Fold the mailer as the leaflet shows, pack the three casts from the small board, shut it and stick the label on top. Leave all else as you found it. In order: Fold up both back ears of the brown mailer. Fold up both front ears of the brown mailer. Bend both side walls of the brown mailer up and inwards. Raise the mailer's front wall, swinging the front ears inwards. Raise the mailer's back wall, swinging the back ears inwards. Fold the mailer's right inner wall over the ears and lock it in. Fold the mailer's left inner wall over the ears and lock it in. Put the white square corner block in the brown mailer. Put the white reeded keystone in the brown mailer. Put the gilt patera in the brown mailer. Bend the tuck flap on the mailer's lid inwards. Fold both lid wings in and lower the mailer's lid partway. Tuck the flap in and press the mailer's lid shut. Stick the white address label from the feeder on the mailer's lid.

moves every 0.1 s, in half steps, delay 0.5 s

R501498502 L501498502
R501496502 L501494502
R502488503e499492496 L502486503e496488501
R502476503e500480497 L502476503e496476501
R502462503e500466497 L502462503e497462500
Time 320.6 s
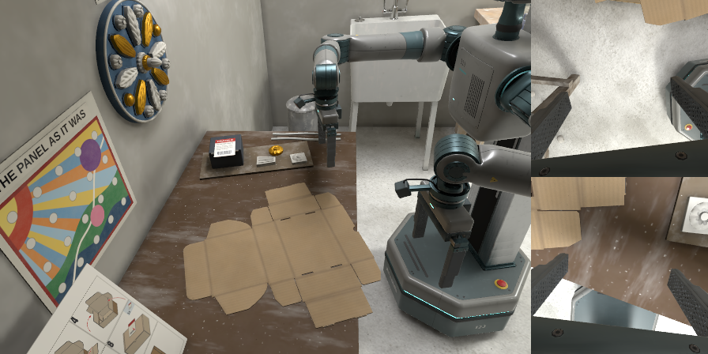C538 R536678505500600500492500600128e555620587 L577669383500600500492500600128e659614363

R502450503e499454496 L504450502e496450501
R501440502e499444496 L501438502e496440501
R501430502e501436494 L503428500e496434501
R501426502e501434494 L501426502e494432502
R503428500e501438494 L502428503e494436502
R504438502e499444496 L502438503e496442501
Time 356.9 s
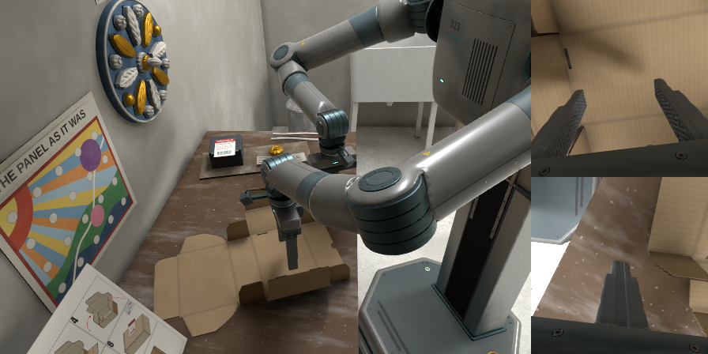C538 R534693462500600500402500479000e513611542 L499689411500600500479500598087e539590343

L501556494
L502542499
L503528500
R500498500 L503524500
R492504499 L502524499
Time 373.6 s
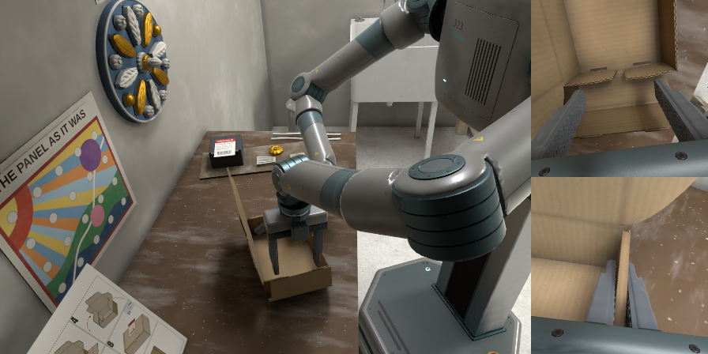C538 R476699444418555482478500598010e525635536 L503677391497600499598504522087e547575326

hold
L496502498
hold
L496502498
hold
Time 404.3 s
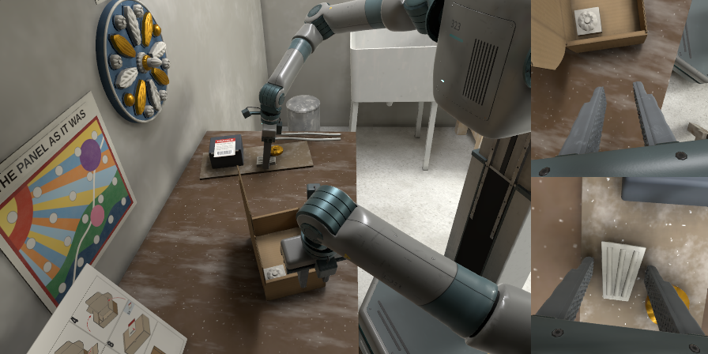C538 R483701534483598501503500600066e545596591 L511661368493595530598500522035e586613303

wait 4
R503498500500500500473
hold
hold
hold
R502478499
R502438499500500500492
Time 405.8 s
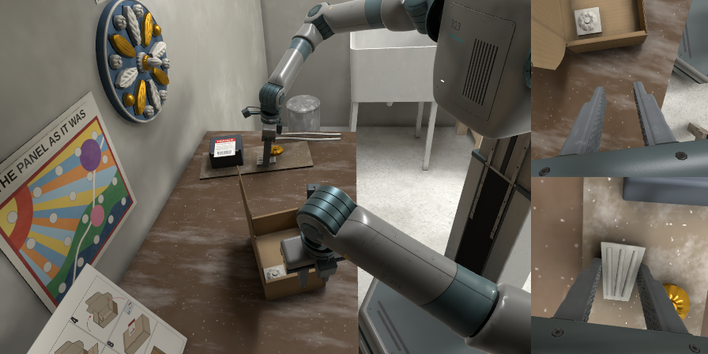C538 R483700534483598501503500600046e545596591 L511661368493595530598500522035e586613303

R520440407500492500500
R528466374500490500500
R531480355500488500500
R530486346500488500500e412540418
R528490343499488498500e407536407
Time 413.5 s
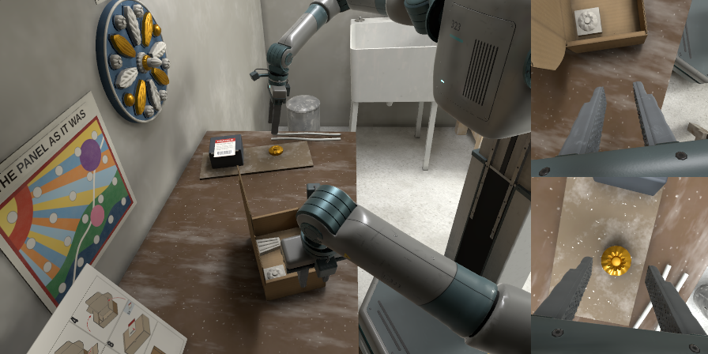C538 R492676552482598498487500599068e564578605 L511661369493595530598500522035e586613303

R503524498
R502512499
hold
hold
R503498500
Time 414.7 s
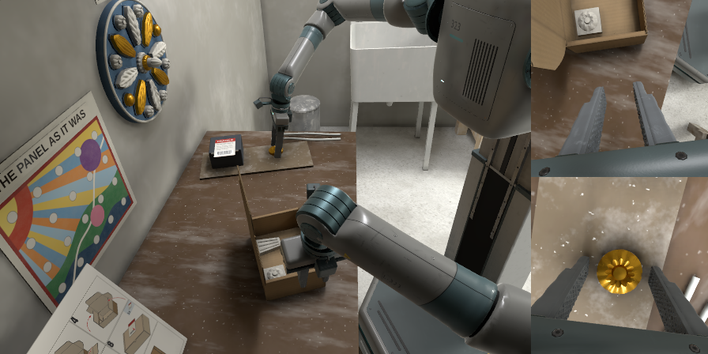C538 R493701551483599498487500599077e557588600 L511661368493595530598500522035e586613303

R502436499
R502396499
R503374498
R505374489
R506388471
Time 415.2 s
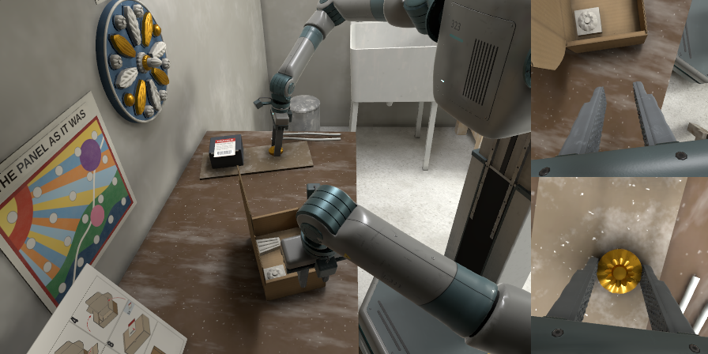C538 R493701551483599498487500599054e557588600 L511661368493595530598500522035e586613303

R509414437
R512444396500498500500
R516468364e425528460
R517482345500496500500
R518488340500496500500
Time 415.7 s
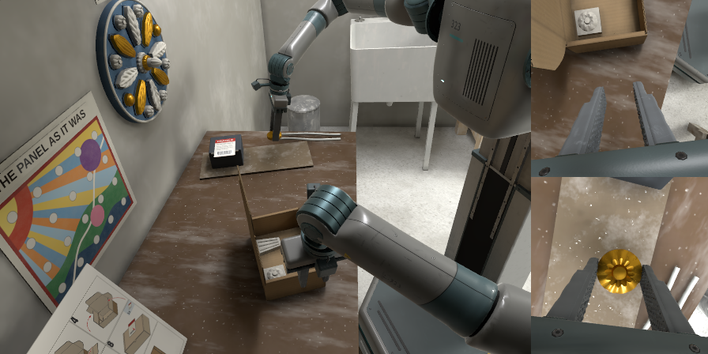C538 R493682550483598498487500599054e562581604 L512661369493595530598500522035e586613303

R519492337
R519494337500496500500
R517496335
R516498336498496501500e389552385
R515500335497496500500
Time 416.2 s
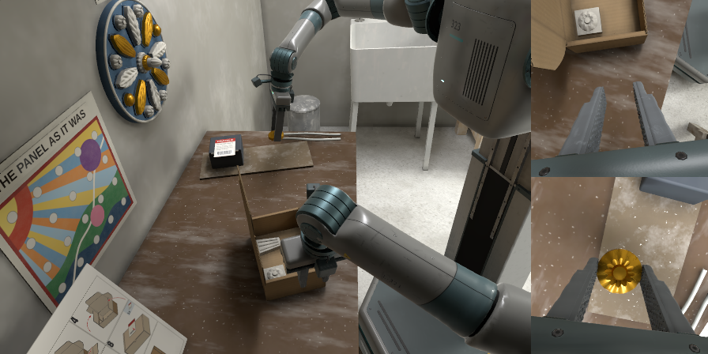C538 R495672532483598498486499599054e554582600 L511661368493595530598500522035e586613303

R513504336
R514506337500496500500
R513510339500496500500
R511512337e424542343
R511514337498496501500
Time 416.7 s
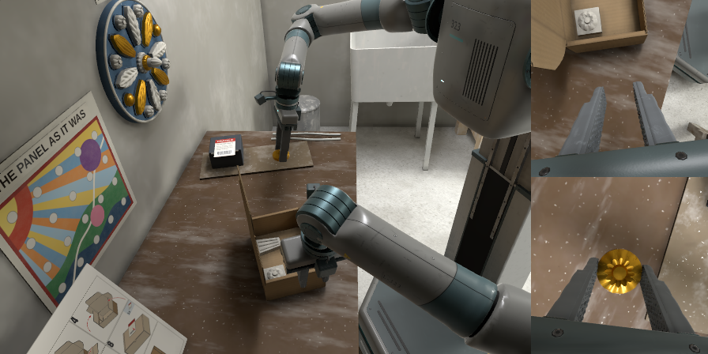C538 R499672496483599498484499599054e533594582 L511661368494595530598500522035e586613303

R511514337
R510514338
R510514338498498501500e469528336
R510514338498496501500e477522337
R510514338e486518336
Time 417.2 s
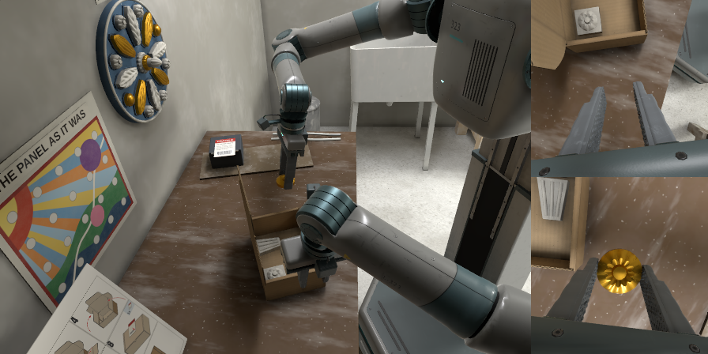C538 R501674467484599497482500598054e515603554 L511661368493595530598500522035e586613303

R510512365e494514364
R507506414e500510411
hold
hold
hold
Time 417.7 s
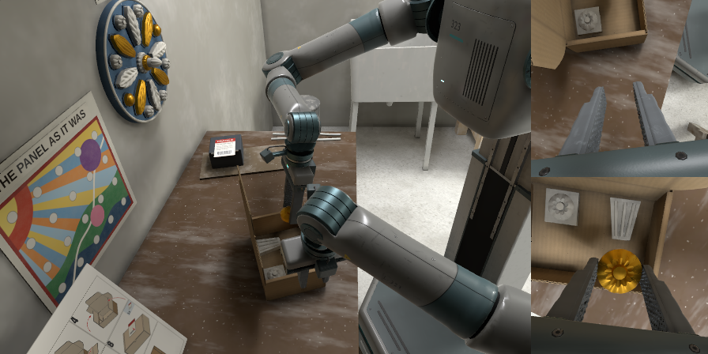C538 R502677435483599497480500598054e506610521 L511661368493595530598500522035e586613303

hold
hold
hold
hold
R501500504500500500500
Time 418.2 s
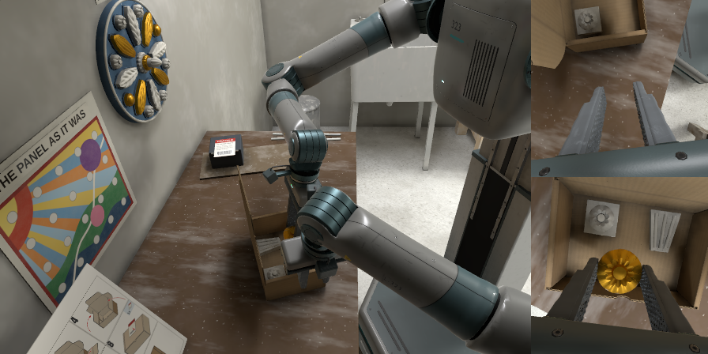C538 R504679417483598496479500598054e506611504 L512661368493595530598500522035e586613303

hold
hold
R501498502
hold
hold
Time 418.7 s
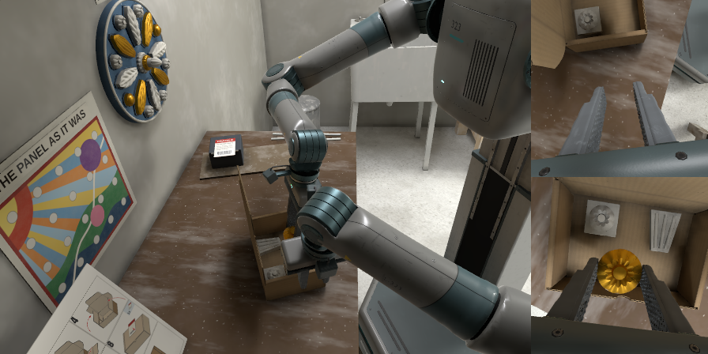C538 R504679417483598496479500598054e506612504 L512661368493595530598500522035e586613303

R496534501
R488572501
R488606501
R491612501500498500500e525552494
R497594502e521542495
R501568502e517530496
R502542503e510520497
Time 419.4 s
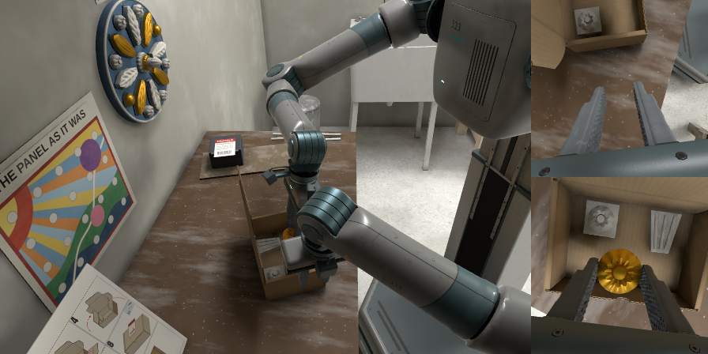C538 R503681417483599496479500598054e506612504 L512661368493595530598500522035e586613303

R502526503
hold
hold
hold
hold
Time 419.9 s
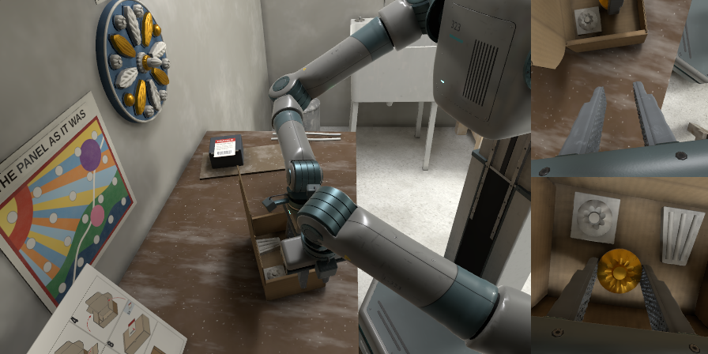C538 R502700417484599497478500598054e510621503 L512661368493595530598500522035e586613303

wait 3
R502498503
hold
hold
R502498503500500500511 L502498503500500500504
hold
hold
R501498502
R501476502
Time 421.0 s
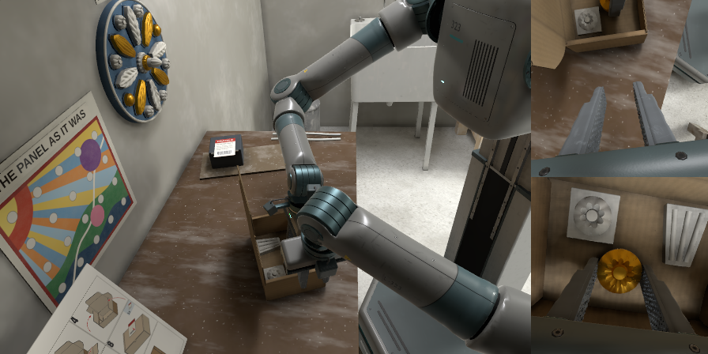C538 R502703417483599497478500598054e511623503 L512661368493595530598500522035e586613303

R501438502
R501398502
R501376504e471440504
R498376511500494500500e468432510 L484484512494500499500
R493386522500482500500 L450462526483500497500
R488404538502466499500 L417440545472502495500
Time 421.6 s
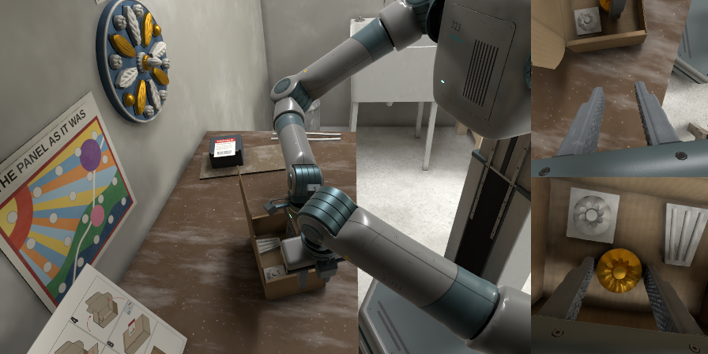C538 R502702417484599497478500598065e511622504 L512661368493595530598500522039e586613303

R481420553502448499500 L395426556465502493500
R476432563503436498500 L391420561463500492500e337408602
R476438569503428498500 L390416559461500493500e345374603
R477442571503426498500 L410428547468500496500e378370584
R477442571502424499500 L444450528477500499500
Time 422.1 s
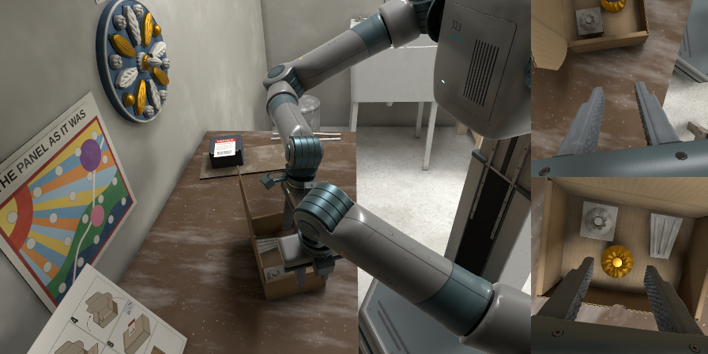C538 R501681418483598496475500597065e506612506 L509659369494596528598500522039e583612305

R475444572502424499500
R473446569502424499500
R465448564503424498500
R453452561503424498500
R435454556503426498500
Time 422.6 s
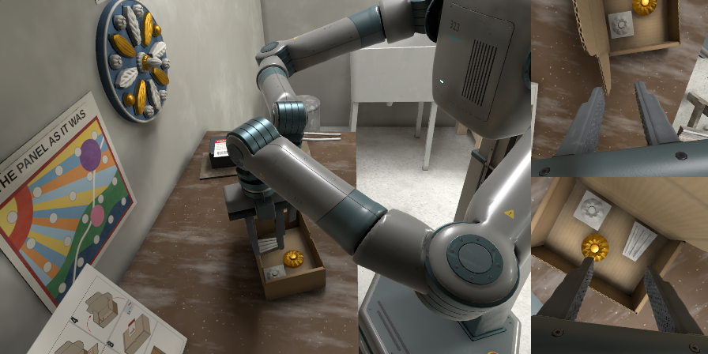C538 R496667429487599491438499579065e502599520 L488645380500600505598499521039e552595323

R421458551502426499500
R409460545502424499500e498462511
R403462543502424499500e494462499
R417470535503436500500e493470490
R446480521501458502500
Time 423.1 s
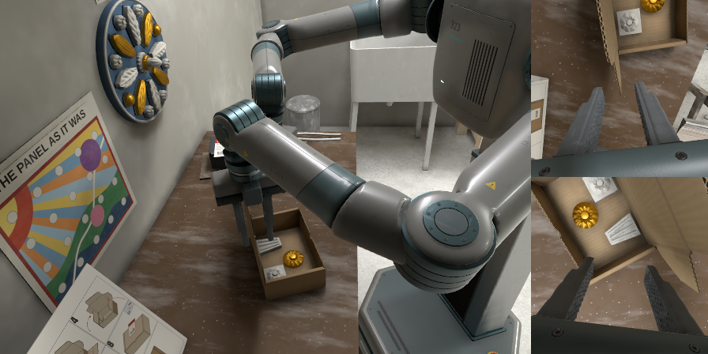C538 R490657443494599487407499537065e503589536 L485642381500600500598500521039e549589326

R477490509501480502500
hold
hold
hold
R501526494500500500471 L494500529500498500490
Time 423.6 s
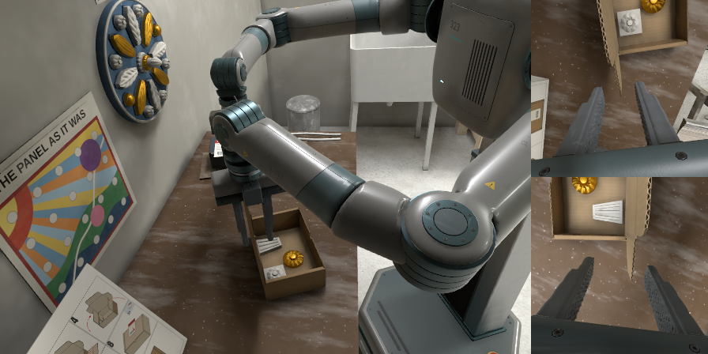C538 R472649452502599487401500487065e503581539 L485642381500600500598500521039e549589326

R500552490 L486500556
R502572489 L483500573
R501572492 L483500573
R504550495 L487498568500500500500
R505526497 L491498563
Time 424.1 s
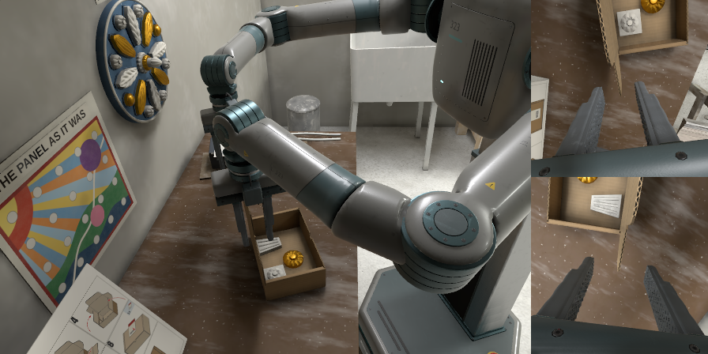C538 R469648453503599488402500479065e503581539 L485642381500600500598500521039e549589326

L495496545
hold
R502498499
hold
hold
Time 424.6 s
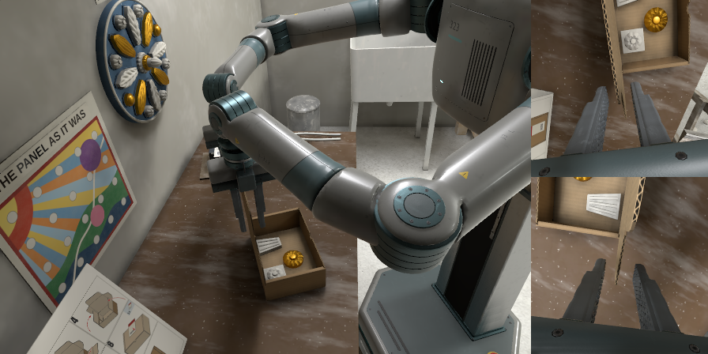C538 R469660452503599488402501479036e503587537 L481643393500600500598500522029e543590335

hold
hold
R503498498
hold
hold
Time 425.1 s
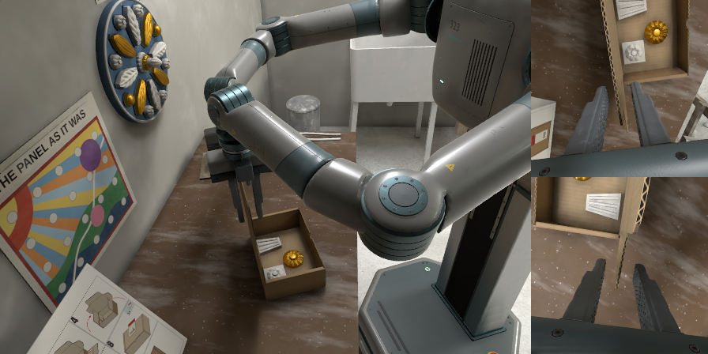C538 R469661451503599488402500479036e503588536 L480642399500600500598500522029e540590339

R502498499501500502464 L502498499500500500470
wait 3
L504500499499500508500
L507500500496500522500
L513502501492500540500
L517502500488500555500
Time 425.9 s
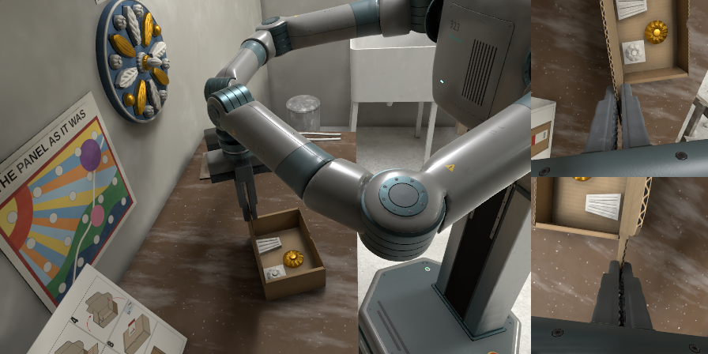C538 R469661451503599488402500479002e503588536 L480642399500600500598500522002e540590339

L518504502484500568500
R504496499500500500500 L520508500483500573500
L518510502484500578500
L518512502483500579500
L517512503484498578500
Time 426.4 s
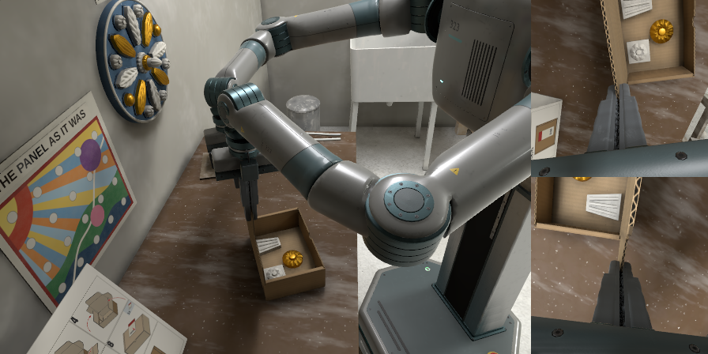C538 R469661451503599488402500478002e503588536 L481642399491600498597510521001e542590336

L516514501485498575500
L514514502484498570500e523568508
L511514502486498566500e522566514
L510512500487498558500e519560516
L508512501489498550500e516552516
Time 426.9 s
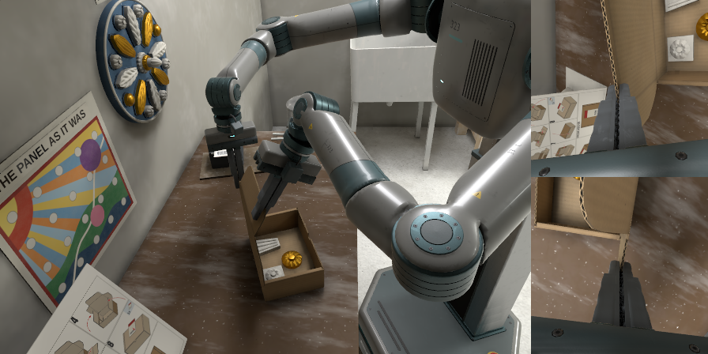C538 R469661451501599488402499479002e503588536 L484643399444582488580558517001e550598328

L507508500491498536500
L504506499495498521500
hold
hold
hold
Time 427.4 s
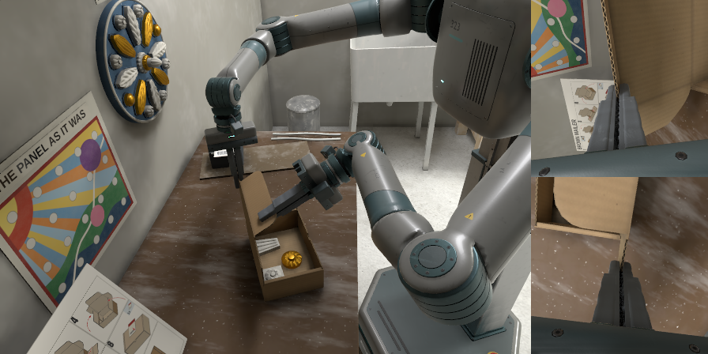C538 R469661451501599488402499479002e503588536 L486646400412543481542590509001e555611329

hold
L499496491505498477534
L498494484511496453500
L497488475514496434500
L502486469515498425500e486414463
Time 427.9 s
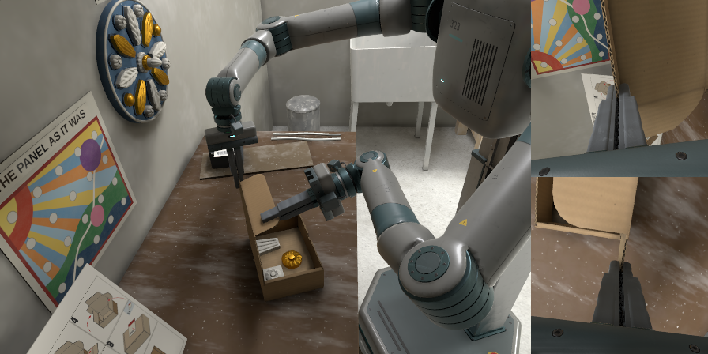C538 R469661451501599488402499479002e503588536 L487647400406528480527596506001e556616330

L506484457517500421500
L507484444517500421500
L508488435520500422500
L507494434524502424500
L504504440530504425500
L502510447534504427500
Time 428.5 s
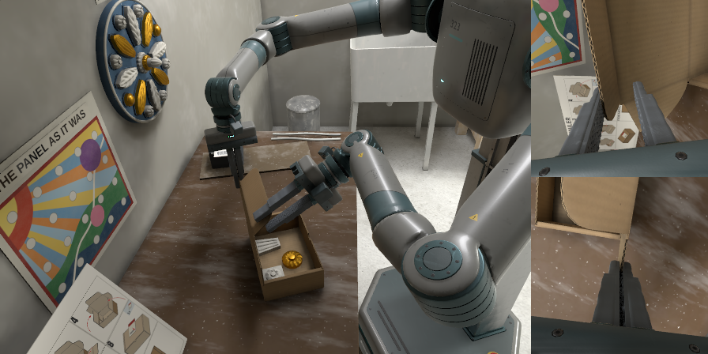C538 R469661451502599489402500478002e503588536 L486646397419555481554584512036e555608326

L500516456535504428500
L500522463532504435500
L499538478525504455500
R503498500 L500556493514502475500
L502572503
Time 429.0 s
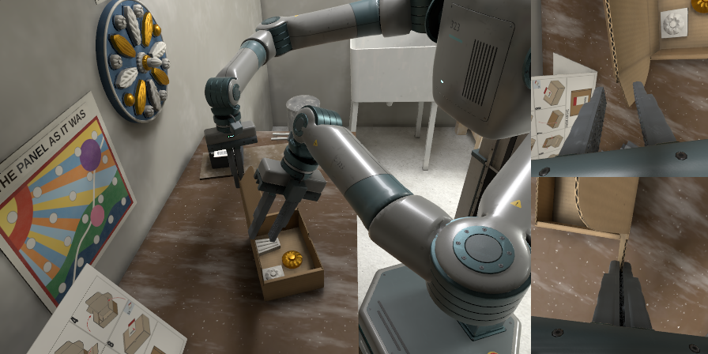C538 R469661451502599489402500478002e503588536 L486645384458590492588543520035e557592317

L503574508
L502556506
hold
hold
hold
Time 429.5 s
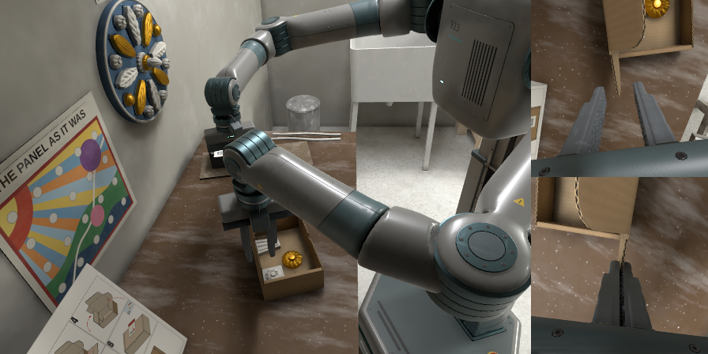C538 R469661451502599489402500478002e503588536 L485651378496599512597501522035e556592318

hold
L503498500500500500464
hold
hold
hold
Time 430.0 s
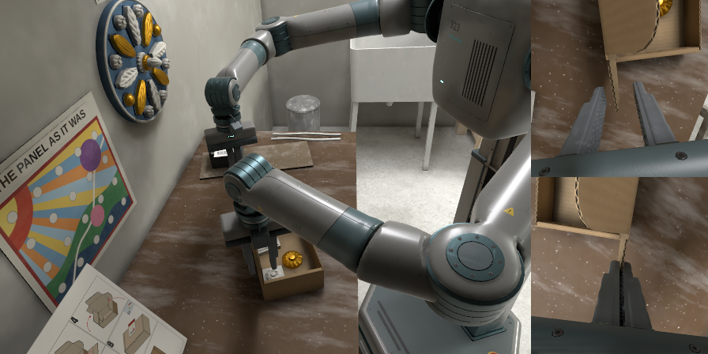C538 R469661451502599488402500479002e503588536 L485661378497599512597500522035e556597320

R503498500500502500500 L503498500500498500500
R508498501500516500500 L507498503500486500500
R514498502500532500500 L512496506500470500500
R523498501498552501500 L520496510500448500500
R529498499500568500500 L525496514500432500500e510508493
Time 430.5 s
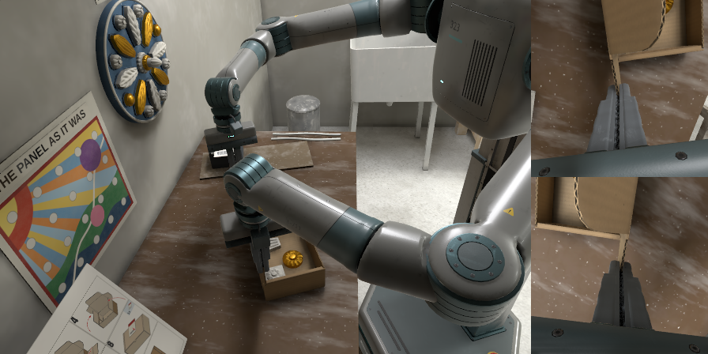C538 R469661451502599488402500478002e503588536 L485661378497599512597500523002e556597320

R534498496500578500500 L527496517500422500500e509512496
R534498493500584500500 L528498522502416499500e506514501
R535498487500588500500 L527498525502412499500e500516507
R533500484500588500500 L525498529502410499500
R530498481500590500500e495510479 L521498529502410499500
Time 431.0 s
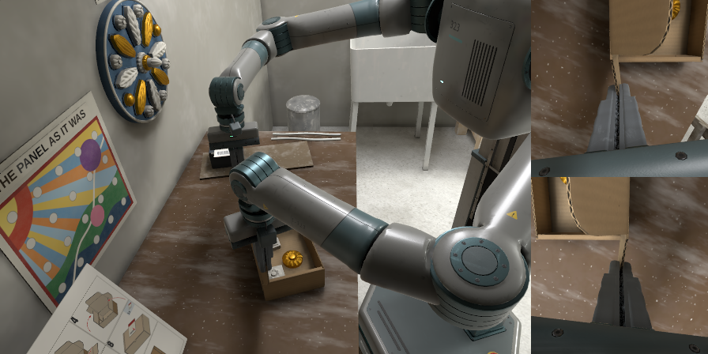C538 R471661451500599488400499496002e504588538 L487661379495599511592500539001e557598319

R528498477500588500500e493510473 L516498533502412499500
R527498476500586500500 L513498535502414499500
R523498474500584500500 L510498535502416499500
R519498474500580500500 L506498533502420499500
R516500474500574500500 L505498531502426499500
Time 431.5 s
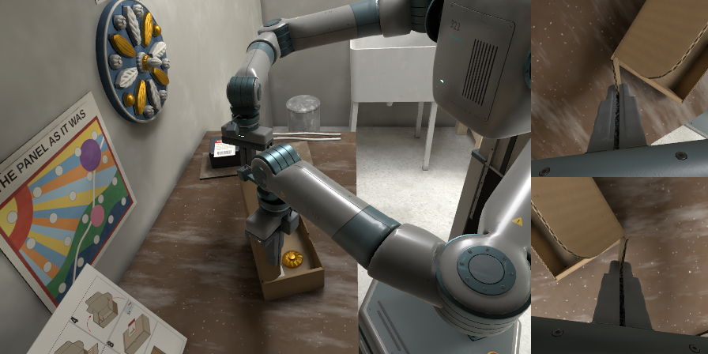C538 R477661450493599490415499552002e505590539 L492661383489599507555501583001e559601318

R511500477500564500500 L501498526500436500500
R508500480498554501500 L501498522500448500500
R510500486498536504500 L503498518500464503500
R513502493497522510500 L508500511499478508500
R522508499496510522500 L519506509495490521500
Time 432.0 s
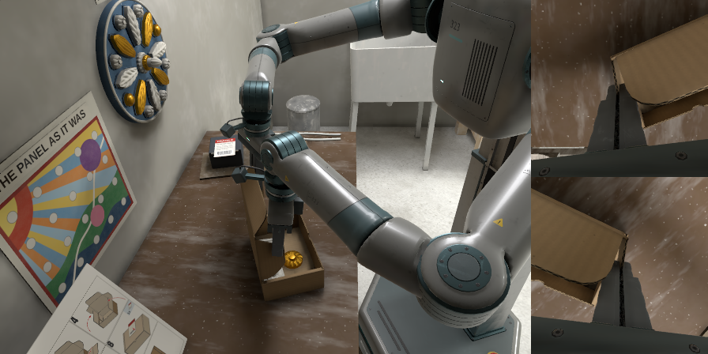C538 R481661445489599495457499590002e503592533 L493661389487599500500500600001e556605323

R531516505493504535500e510518520 L530514508494496533500
R540524508490500549500 L541524510491500546500
R547532511489500557500 L547530511488500555500e549548475
R547540511488500563500 L549538510487500561500
R547544511486500564500 L547542511487500561500
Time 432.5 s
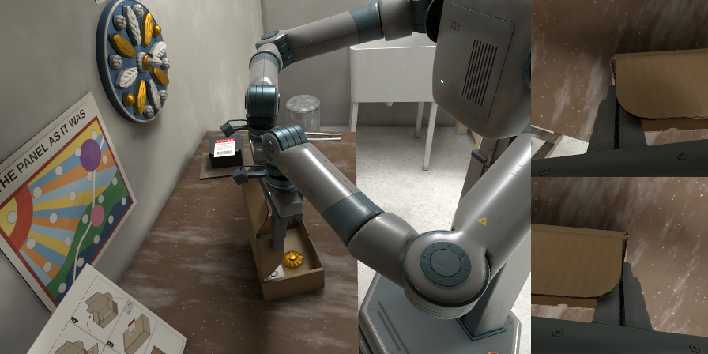C538 R483662442485599498486500599002e503595528 L494662393485599496470500596001e554608328

R541548510486500564500 L541546510487500561500
R539550509487500561500 L537546510487500561500
R532548507487500558500e541590488 L530544508487500558500e557574511
R528546505488500553500e540582487 L526542506488500553500e552566514
R522540504491500543500e534566486 L519536506491500543500e542552514
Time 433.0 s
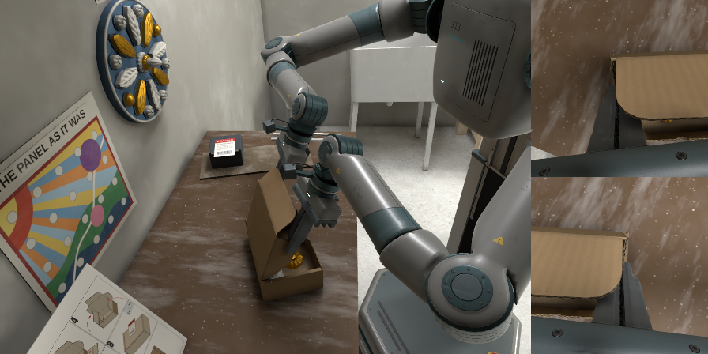C538 R490667443452587491486503599002e506602532 L501668394452587488470497595002e562616324

R517532503493500535500e528552487 L513528505494500533500e534542513
L511516505496500522500e520526510
R506510501
R503504500 L504500502
hold
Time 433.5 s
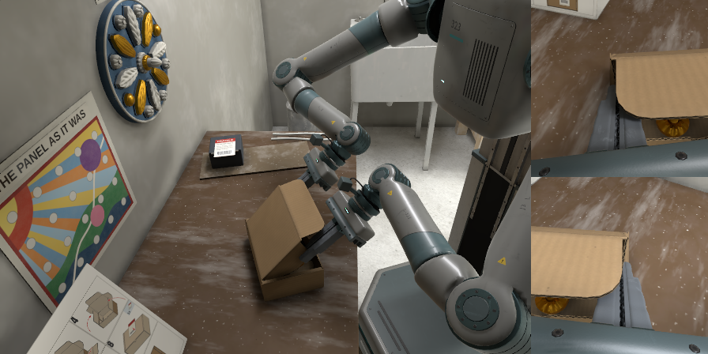C538 R496676445422560484484506599002e514620532 L507677396422560482473494596001e574632325

hold
hold
L501496502500500500540
L501496502500500500540
R503500500 L501498502500500500524
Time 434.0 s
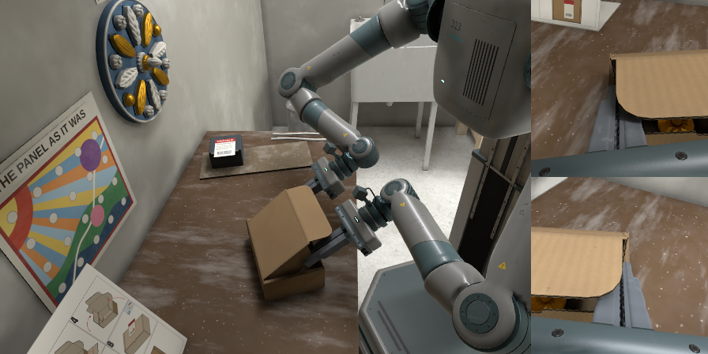C538 R498680445415550482483507598002e517627530 L509680396416550480473493596001e578637326

R503500500500500500500
L516490501497502500500
L542476504494504499500
L561464486492506499500
L564462449e538472443
L547458422486510498500e538444419
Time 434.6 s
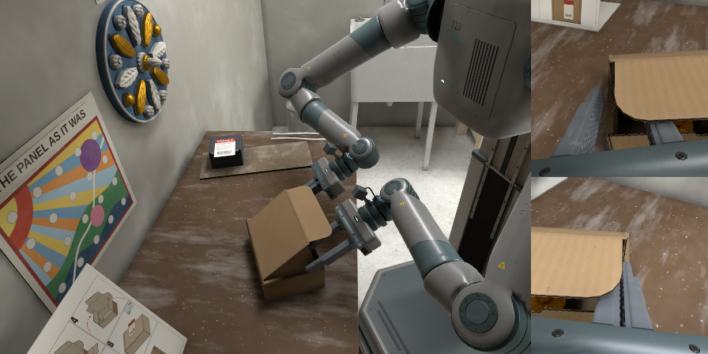C538 R498680445415550482483507598002e517627530 L509680396416550480473493596043e578637327

L524452419473520493500e520420414
L502442437456532487500e490404428
L483432458442542480500e464392447
L475430476433548479500e447386464
L474430491429550477500
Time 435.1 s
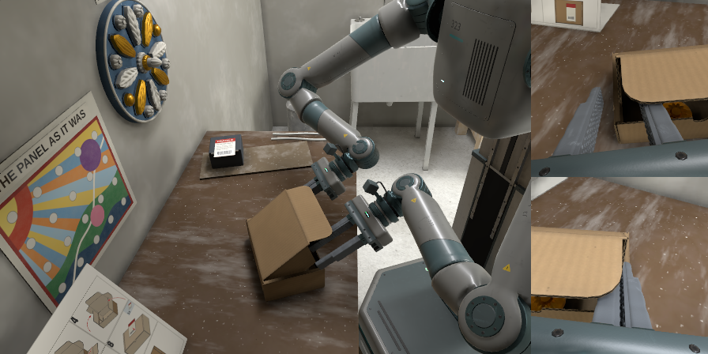C538 R498680445415550482483506598002e517627530 L516676395416550481476496597043e581637324

L479436512429552477500
L485444538427552476500e404412531
L490454566427552476500e383424564
L494464588427552476500e369434599
L498472604427552476500e364438619
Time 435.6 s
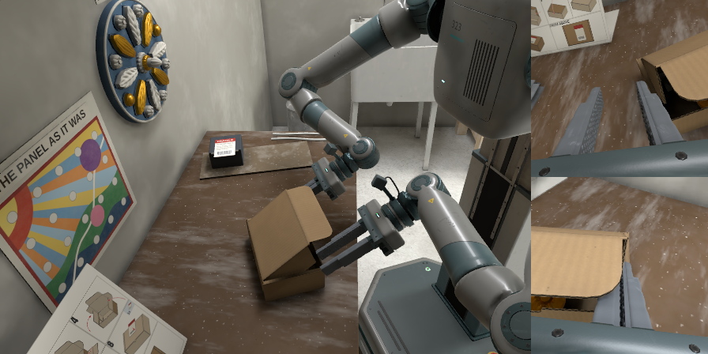C538 R498680445415550482483506598002e517627530 L517666383416552484494520598043e580618310

L500474610427552476500e370438637
L502482606432548477500e385442639
L503492591442540480500e410454626
L506512567458530486500e443476595
L508532539474518491500
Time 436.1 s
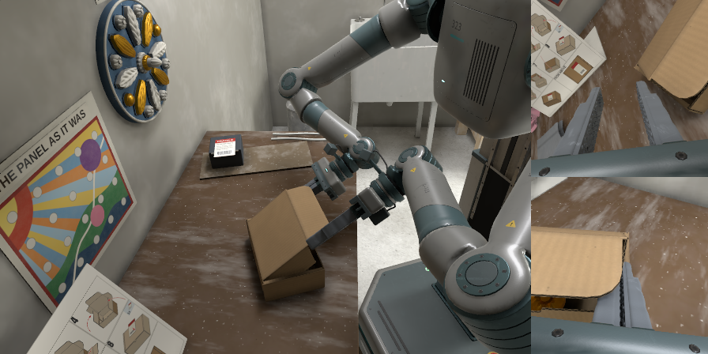C538 R498680445415550482483506598002e517627530 L513654390420559486536565567043e561601316

L508540519
L507530507
hold
L503504500
hold
